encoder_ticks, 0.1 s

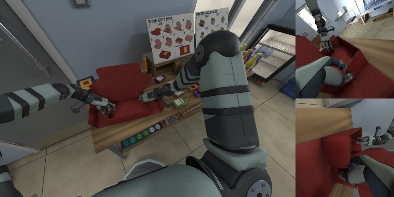R joints 132 7 -6 113 -42 6 -104, 515 -127 841, 54 -1 -84, 2 100 0, 3, tips 17 39 102, 22 49 103, 3 62 105, -11 62 102. L joints 116 32 41 87 20 -49 -103, 489 132 846, -16 -1 -99, 3 100 -1, 14, tips 21 -34 104, 21 -44 102, 4 -77 105, -6 -21 63. Torso joints 642. Base. Camera 122 -22 1369, 59 -17 -79, -28 -96 0
3547,2123,1975,3331,1572,2120,863,3,17,39,102,22,49,103,3,62,105,-11,62,102,3368,2408,2516,3034,2271,1488,875,14,21,-34,104,21,-44,102,4,-77,105,-6,-21,63,642,0,0,2048

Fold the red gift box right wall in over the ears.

3545,2121,1976,3326,1574,2116,866,0,18,43,100,21,46,102,3,62,105,-11,62,102,3352,2400,2512,3017,2273,1479,876,0,19,-59,91,16,-32,95,4,-77,105,-6,-23,67,641,0,0,2048
